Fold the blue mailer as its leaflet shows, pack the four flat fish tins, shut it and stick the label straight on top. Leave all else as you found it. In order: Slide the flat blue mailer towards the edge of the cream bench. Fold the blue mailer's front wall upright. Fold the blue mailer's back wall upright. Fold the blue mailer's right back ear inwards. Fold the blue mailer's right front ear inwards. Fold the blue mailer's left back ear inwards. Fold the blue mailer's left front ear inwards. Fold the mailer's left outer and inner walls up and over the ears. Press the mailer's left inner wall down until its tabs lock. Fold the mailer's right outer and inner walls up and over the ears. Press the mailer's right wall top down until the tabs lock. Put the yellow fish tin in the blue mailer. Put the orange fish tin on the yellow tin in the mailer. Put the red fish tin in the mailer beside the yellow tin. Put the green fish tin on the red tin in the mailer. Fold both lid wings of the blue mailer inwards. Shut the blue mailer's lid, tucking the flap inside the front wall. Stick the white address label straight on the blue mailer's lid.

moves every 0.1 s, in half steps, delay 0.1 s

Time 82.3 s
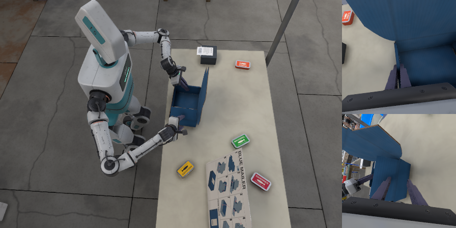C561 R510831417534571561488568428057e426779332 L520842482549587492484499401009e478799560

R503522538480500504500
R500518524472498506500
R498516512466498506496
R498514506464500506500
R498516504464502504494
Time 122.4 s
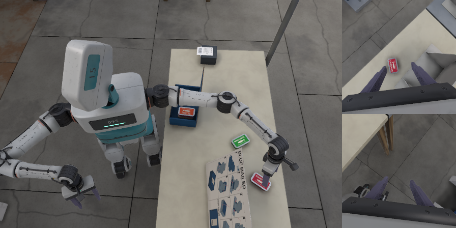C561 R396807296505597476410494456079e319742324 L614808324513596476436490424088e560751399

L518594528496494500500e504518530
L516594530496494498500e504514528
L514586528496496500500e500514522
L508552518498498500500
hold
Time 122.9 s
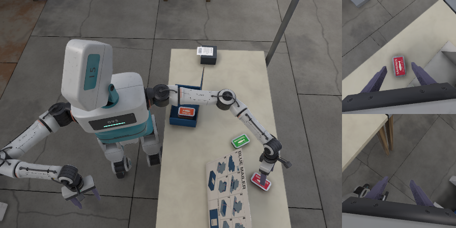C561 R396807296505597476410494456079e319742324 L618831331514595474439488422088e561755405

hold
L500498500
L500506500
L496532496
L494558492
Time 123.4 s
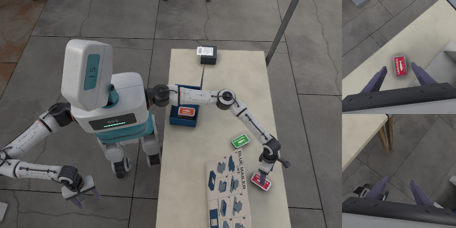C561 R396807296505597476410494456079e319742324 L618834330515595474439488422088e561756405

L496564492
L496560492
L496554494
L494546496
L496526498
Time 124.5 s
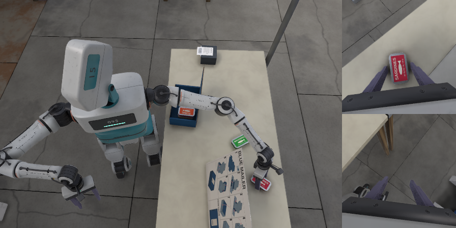C561 R396807296505597476410494456079e319742324 L617851328515595474439488422081e559762399

hold
L500500500500500500493
hold
L500500500500500500493
hold
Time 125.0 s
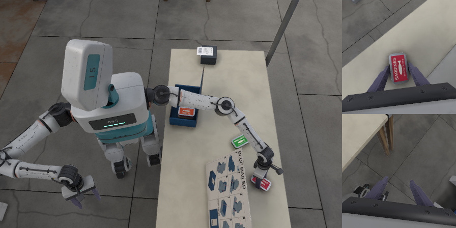C561 R396807296505597476410494456079e319742324 L617851328515595474439488422061e559762399

L502500500500500500493
hold
L500500500
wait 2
R472494474494502498507 L502456504
R447490447488502498515 L506412508
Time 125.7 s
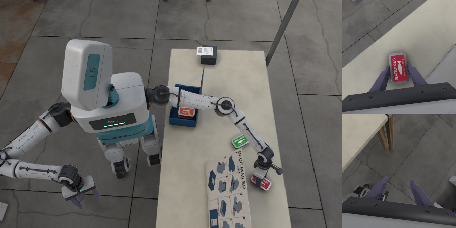C561 R396807295505597476410494456079e317742326 L617850329514596474439488422060e560761401

R435502441488502496500 L506390506
R437518441490502498518 L504394498500502500500
R441530441490502498500 L502398488502506500500
R443538443490502498500 L498398478504508500500e500474480
R447548449490502498500 L490398474504510498500e498472472
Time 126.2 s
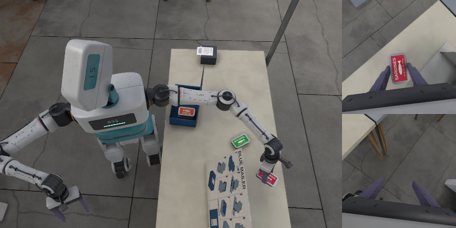C561 R379811279507594466409492459097e306748336 L618821328514596474437489423060e560753402

R455552457490502498500 L484398472504510498500e494470470
R474532476 L476402474504510500500
R492508492496500500500 L468404474504512498500
L456410473502512498500
L444414475502512500500
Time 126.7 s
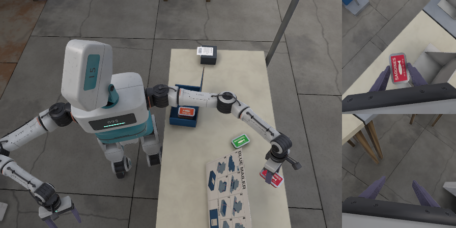C561 R371819271508591460409491460097e303751339 L611793320513596477429492430060e559745395

R500500500 L434420477504512500500
L426428479506514498500
L418436481504514500500
L410444483504512500500e496482492
L404456485504512500500e496482496
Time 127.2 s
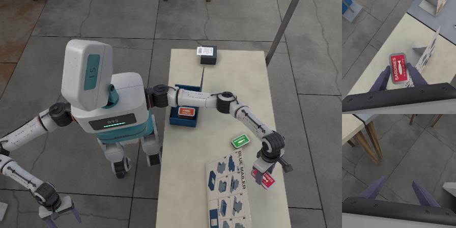C561 R371819271508591460409491460097e303750339 L591773315511597479421496439060e558740392

L400464487504514502500e496486492
L398472491504514502500e496492490
L394480493504512502500e494490490
L392486495504512500500
L392492495504512500500
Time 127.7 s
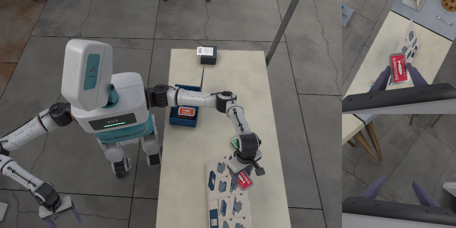C561 R371819271508591460409491460097e303751339 L563764312510598481414499449060e556737389

L390500497504512502500
L392508501504512502500
L392512501502512502500e492482486
L392516503502512502500e490478484
L392520505504512502500e488486476
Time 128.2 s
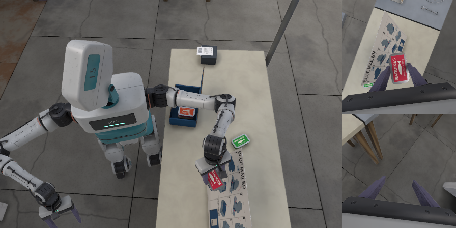C561 R371819271508591460409491460097e303750339 L533765313509598483409501459060e554733384

L394528507504512504500
L396532507504512502500
L398536509504512502500
L400540511504512502500
L402544513502512502500e479500460
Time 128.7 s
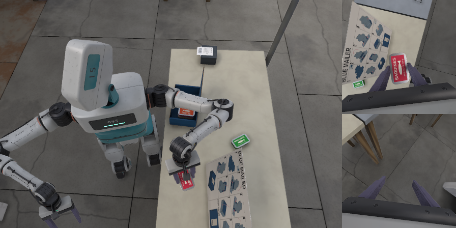C561 R371819271508591460409490460097e303751339 L504774315506599485405502470060e549732374

L406550517502512502500e477496462
L410554519504514502500
L414560519504514502500
L418566521504512502500
L424570525502512502500
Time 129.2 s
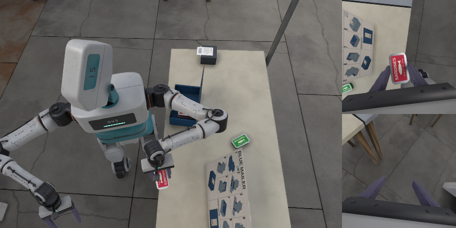C561 R371819271508591460409490460097e303750339 L479789320505599488402502482060e541734361

L432572527502514502500
L440576529504514502500
L448574527504512502500
L470546518
L490512506500502500500
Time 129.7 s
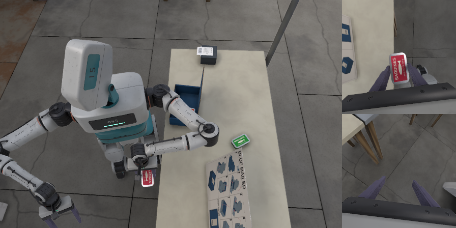C561 R371819271508591460409491460097e303750339 L462810328502599490400502493060e533742351

hold
hold
hold
hold
B499500501
L500500500 B499500506
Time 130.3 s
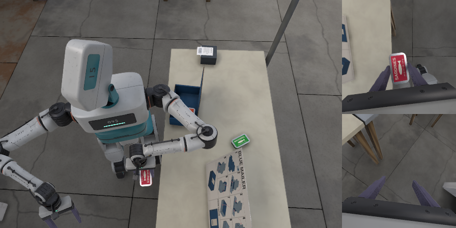C561 R371819271508591460409491460097e303750339 L461810328502599490400502493060e533742351

B499500512
B498500519
B498500526
L502498502 B497500532
R502500500 B497500537
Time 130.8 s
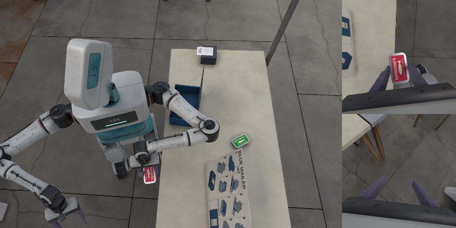C561 R382819268511591461412491453097e309750331 L468810333503599490401502485060e537742362

B496500543
B495500548
B495500553
B495499558
R502500500 B494499563
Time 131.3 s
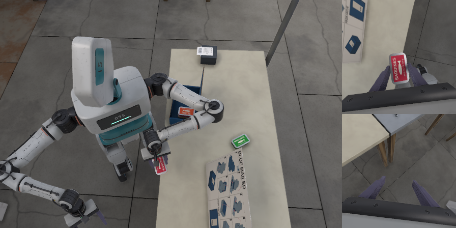C561 R410819266519591464423491437097e326750313 L481810346505599491406502466060e544742388

L500500500 B494500567
B494500570
B493500573
B493499576
B493499579
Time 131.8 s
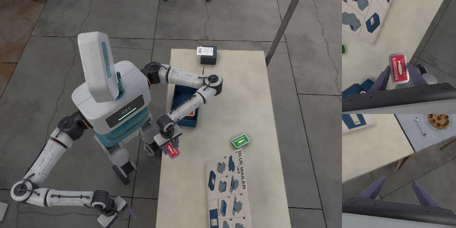C561 R449819272528591470444491418097e356750293 L496810368507599492419501442060e544742426

B493499580
R502500500 B493500581
B493500582
B492499583
B492499582
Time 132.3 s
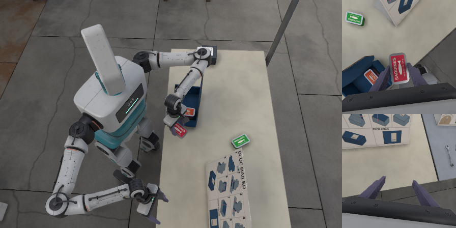C561 R490819292536591481472491404097e395750282 L504810397509599495441501419060e531742468

B493500581
B493500580
B493499578
B493499575
B493500573
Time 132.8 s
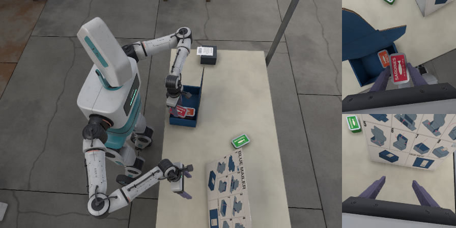C561 R522819322540591492503491400097e433750284 L502810427510599498469501405060e507742502

B494500570
B494500566
R500500498 B494499562
B495499557
B495500552
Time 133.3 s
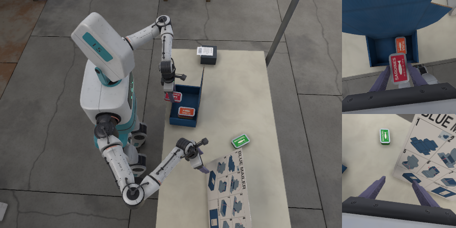C561 R539819353541591503528490404097e463750294 L494810449510599501494501400060e480742524

B496500547
R498500500 B496500542
R498500498 B497500537
B497500530
B498500524
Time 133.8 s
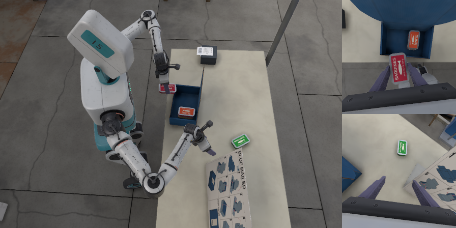C561 R546819374540591509542490410097e480751304 L487810462510599502509501400060e461742534

B498500518
R500500498 L500500498 B499500511
B500500505
R500500498
hold
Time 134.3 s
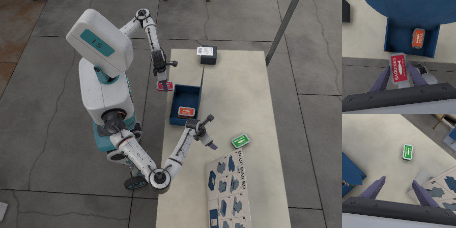C561 R548819379539591511546490412097e484751306 L485810465510599503513502401060e457742535

L500498500
hold
hold
R540498513504500500500 L544500495494510494500
R582498525506500500500 L586504491488522488500
R596510529506500500500 L602522491488522488500
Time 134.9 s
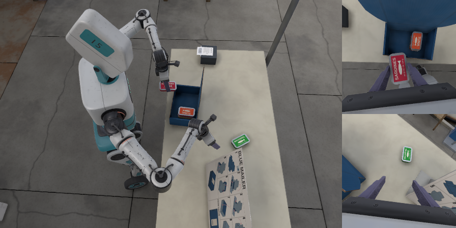C561 R556819381539591513546493411097e488751310 L494810464514599498505497400060e457744536

R594520529506500498500 L602542491490520486500
R592526527506500498500e543510555 L596556489490518486500
R590534525506500498500e543512561 L586566491490516486500
R592538523 L562580495492514488500
R590538521504500498500 L536594496496510490500e500546496
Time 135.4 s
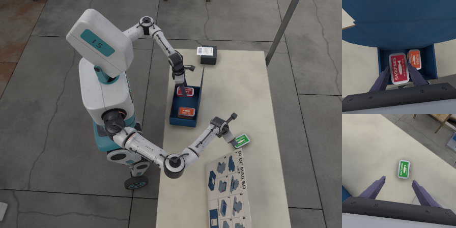C561 R582827389539590517546497411097e501755327 L518827462523596486488488401060e460756533

R590538515506500498500 L514600498498506494500e498546496
R584538509506500498500 L502598498e498546494
R550526505 L498576498
R516508500 L498550498
R502498498500500496500 L498524500
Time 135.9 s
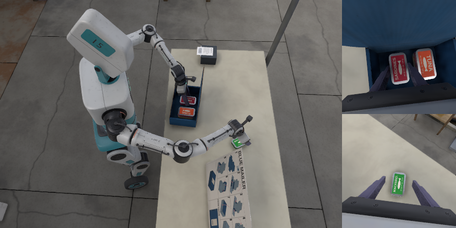C561 R598835391539590521546500411097e507761342 L520850461525596484485488402060e460767531

hold
hold
hold
L500502500500500500516
hold
hold
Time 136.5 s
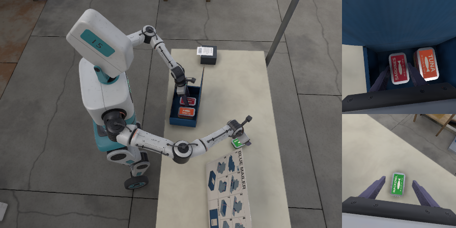C561 R598834391541589521546500411097e507761341 L520850461525596484485488402060e460767531

hold
hold
hold
R498540500 L500476500
R496578500 L500452500
R496584500 L500444500
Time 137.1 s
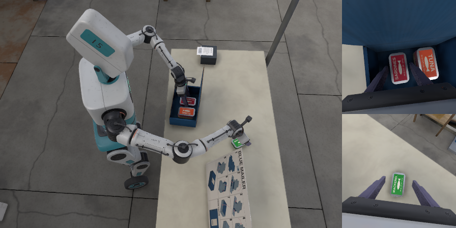C561 R598841391540589521546500411097e506765342 L520847461525595484485488402076e460765531

R500564500 L500444498
R500536500 L500444500
L500444500e498468508
L500444500e502466502
L500450500
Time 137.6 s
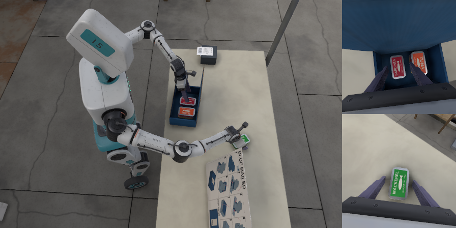C561 R598852391541589521546500411097e506770345 L520831461525595484485488402076e460757533

L500470500
hold
hold
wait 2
R500500498500500500493
hold
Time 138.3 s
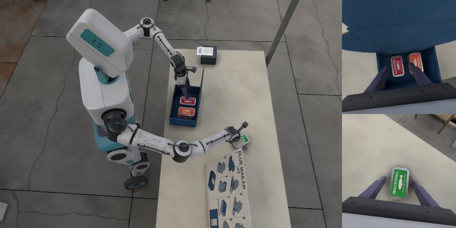C561 R598852391540589521546500411097e506770345 L520826461525596484485488402076e460755533

R500500500
hold
R500500502500500500493
hold
R500500500500500500493
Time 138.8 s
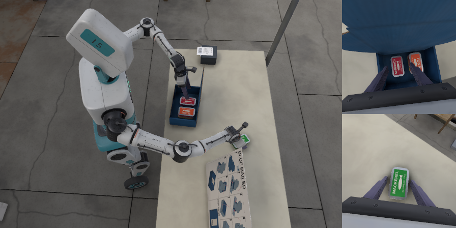C561 R598852391540589521546500411083e506770345 L520826461525596484485488402076e460755533

hold
R500500500500500500493
hold
R500500500500500500493
hold
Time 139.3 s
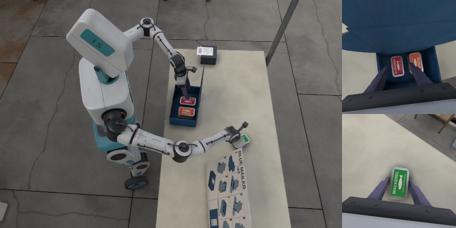C561 R598852391541589521546500411062e506770345 L520826461525596484485488402076e460755533

R500500500500500500493
hold
R500500500500500500493
R500500500500500500504
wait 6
R500456500 L500484510506516500500
R500412502500502500500e502452474 L500466520510530500495
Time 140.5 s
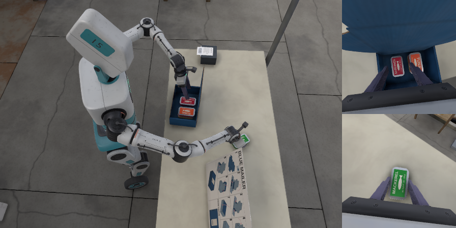C561 R598851391540589521546500411061e506768344 L520825461525596485483489402076e459754533

R498392508500504500500e504440478 L500456524512534500500
R494396514500506502500e504446488 L502456526512536502493
R490398516500508502500e504450492 L506456528512536502500
R486398518500508502500e498448490 L508456530512536502500
R476400518500508502500 L510454530512536504493
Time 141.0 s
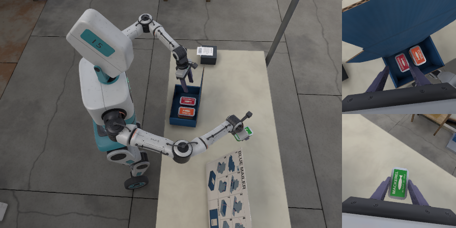C561 R596822394541589518541500409061e507753339 L521813469519597488451499413069e459747534

R468402518500508502500 L512452530510536504500
R462406517500508500500 L512456530510536502493
R454408519500508500500 L514456530510536502500
R446414519500510502500e490454490 L516458528510536504493
R440418519500510502500 L518460528508536504500
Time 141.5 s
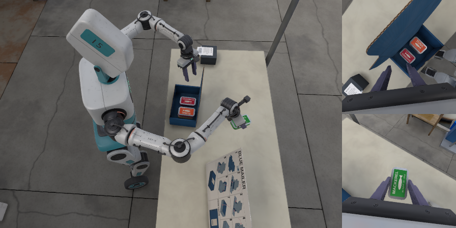C561 R585796399542590515533500406061e504741335 L524800477512599491424504435048e460741532

R434422521500508502500 L520464526508538504497
R430426523500508502500 L522466524508538502500
R426434523500510502500 L524472518508536504500
R420440523500510502500 L524478516508536504500e518480470
R416444527500508502500 L526482512506538504500
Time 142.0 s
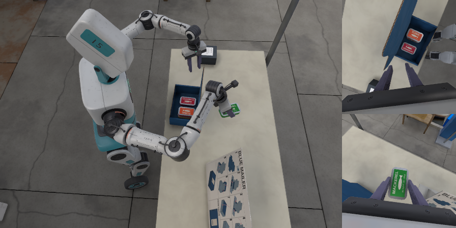C561 R566775405543590510524500403061e501731334 L530791484505600495406504467045e464737525

R412450529500508502500e490462508 L526488510506538504500
R410460533500510500500e492462514 L528496504506536504500
R408468535500512502500e496466520 L530502498506536504500
R405480539500510502500e498468528 L532510492504538506500
R405490543500510502500e500470536 L528516490504534506500
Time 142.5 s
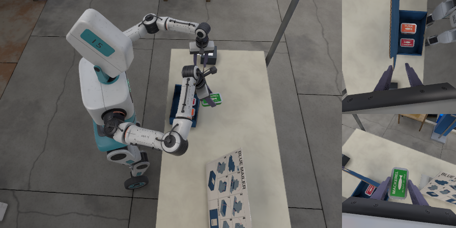C561 R541763413544590506514500401061e499721338 L538790485499600499400499502045e471736512

R409506547500512502500e503474546 L518510494502520502500
R413520553502512500500e505476556 L506502498
R423536557500512500500
R435552557500512502500
R451568557502510502500
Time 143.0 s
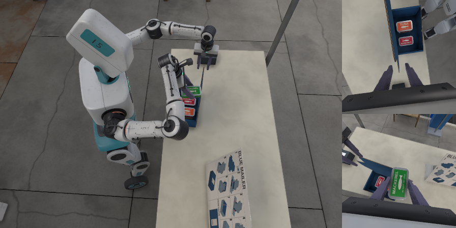C561 R518769427544590500503499400061e501715355 L541791483497600500401497515045e473737508

R467576556502510500500
R479582556500510500500
R491586554500508498500e509528572
R501588552502506498500e507534564
R509588548502506500500e507542558 L500500500
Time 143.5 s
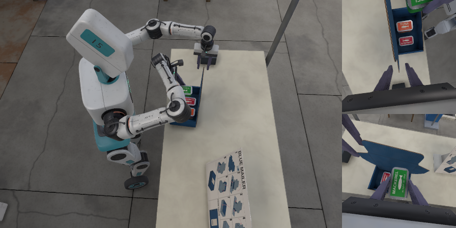C561 R511792443545589496493499400061e505723376 L541791484497600500401497515045e473737508

R515588546502506500500
R521588546502506498500 L500500500500502500500
R525586544502506498500
R527586540500504500500 L500500500500500500500
R528586536500502500500e495552540
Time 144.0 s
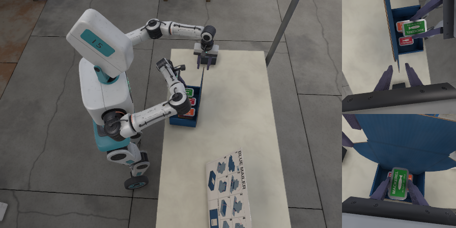C561 R516817455545589494487500401061e505738391 L541791484497600500401497516045e473737508

R524588530502502498500e494554536
R514592518e494554528
R506590506
R502570500
R500546498
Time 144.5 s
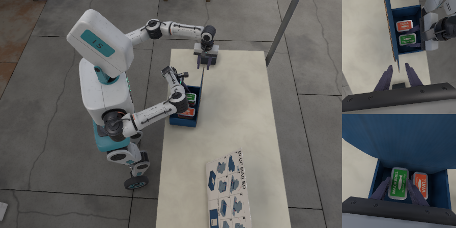C561 R520842461545589493485500401061e504752398 L541791484497600500401497515045e473737508

R500520498
R500504500
hold
hold
R500500500500500500516
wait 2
